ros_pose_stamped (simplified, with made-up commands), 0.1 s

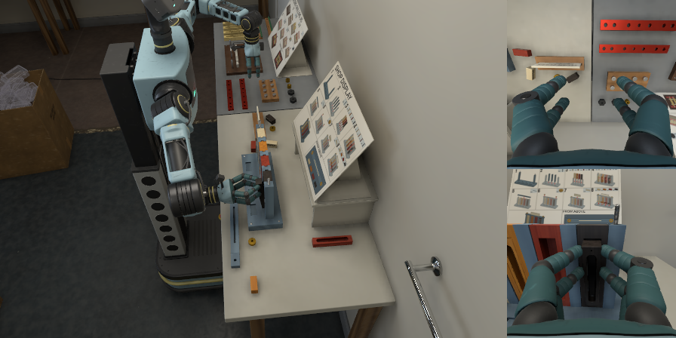R 308 -290 160, 100 5 9, 5 -100 1, 21, tips 18 -18 130, 19 19 131, -19 19 130, -19 -18 130. L 354 319 240, -1 0 -100, 0 100 0, 69, tips 18 43 131, 19 -43 131, -19 -43 131, -19 43 131. Base. Camera 261 -1155 1180, 3 68 -73, 100 -9 -4
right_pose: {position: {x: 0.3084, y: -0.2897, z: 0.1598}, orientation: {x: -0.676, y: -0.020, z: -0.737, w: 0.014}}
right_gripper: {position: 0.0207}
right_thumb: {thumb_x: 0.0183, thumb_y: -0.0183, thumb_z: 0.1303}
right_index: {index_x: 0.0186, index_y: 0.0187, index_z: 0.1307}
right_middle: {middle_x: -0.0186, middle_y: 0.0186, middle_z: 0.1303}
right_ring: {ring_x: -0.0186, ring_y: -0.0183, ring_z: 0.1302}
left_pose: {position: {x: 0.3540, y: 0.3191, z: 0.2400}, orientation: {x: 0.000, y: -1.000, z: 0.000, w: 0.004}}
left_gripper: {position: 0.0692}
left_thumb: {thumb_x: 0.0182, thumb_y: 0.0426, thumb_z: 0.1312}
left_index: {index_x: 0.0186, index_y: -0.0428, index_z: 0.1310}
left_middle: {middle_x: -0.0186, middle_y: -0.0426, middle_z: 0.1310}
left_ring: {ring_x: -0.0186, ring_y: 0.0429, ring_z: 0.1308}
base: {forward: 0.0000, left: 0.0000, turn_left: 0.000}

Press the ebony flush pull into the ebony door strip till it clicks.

right_pose: {position: {x: 0.3141, y: -0.2893, z: 0.1591}, orientation: {x: -0.694, y: -0.018, z: -0.720, w: 0.016}}
right_gripper: {position: 0.0058}
right_thumb: {thumb_x: 0.0183, thumb_y: -0.0010, thumb_z: 0.1235}
right_index: {index_x: 0.0186, index_y: -0.0111, index_z: 0.1157}
right_middle: {middle_x: -0.0186, middle_y: -0.0079, middle_z: 0.1178}
right_ring: {ring_x: -0.0186, ring_y: 0.0077, ring_z: 0.1179}
left_pose: {position: {x: 0.3533, y: 0.3191, z: 0.2402}, orientation: {x: 0.000, y: -1.000, z: 0.001, w: 0.005}}
left_gripper: {position: 0.0691}
left_thumb: {thumb_x: 0.0182, thumb_y: 0.0433, thumb_z: 0.1312}
left_index: {index_x: 0.0186, index_y: -0.0427, index_z: 0.1310}
left_middle: {middle_x: -0.0186, middle_y: -0.0425, middle_z: 0.1310}
left_ring: {ring_x: -0.0186, ring_y: 0.0435, ring_z: 0.1307}
base: {forward: 0.0001, left: 0.0000, turn_left: 0.000}
